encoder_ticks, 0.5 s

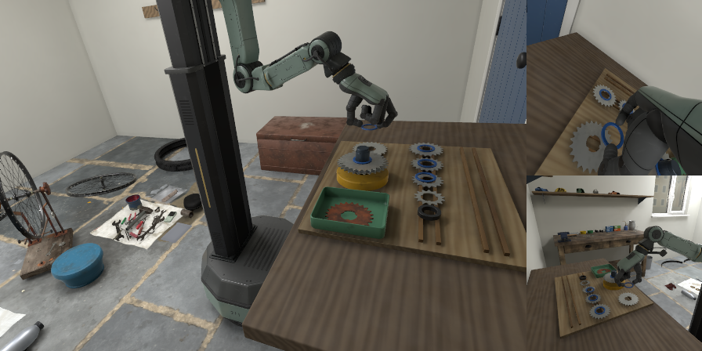R joints 24 -3 116 10 -78 -16, 519 -137 941, -1 -1 -100, 99 -12 0, 23, tips 22 27 129, 22 85 130, 8 54 78, -13 50 70. Torso joints 766. Base. Camera 598 -1046 1298, -38 79 -48, 92 37 -12
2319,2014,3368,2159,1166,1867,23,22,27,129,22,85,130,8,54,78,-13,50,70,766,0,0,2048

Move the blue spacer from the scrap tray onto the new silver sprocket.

2346,2012,3265,2251,1235,1712,8,22,29,128,23,82,129,8,53,79,-13,50,69,766,0,0,2048
